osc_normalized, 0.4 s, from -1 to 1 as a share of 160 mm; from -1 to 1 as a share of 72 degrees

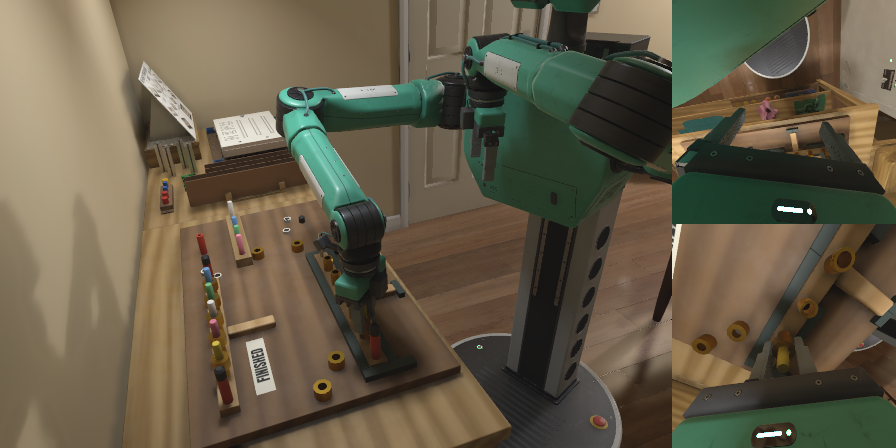R 580 -37 79, 0 0 -100, -94 -35 0, 31. L 247 -37 294, -1 0 -100, 67 74 -1, 110. Base. Camera 1007 483 678, -51 -70 -50, -78 62 -8

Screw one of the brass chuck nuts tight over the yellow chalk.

[-0.002, 0.003, -0.001, -0.004, -0.001, -0.317, 0.63, 0.000, 0.003, 0.000, 0.000, 0.000, 0.000, -1.00, 0.000, 0.000, 0.000]
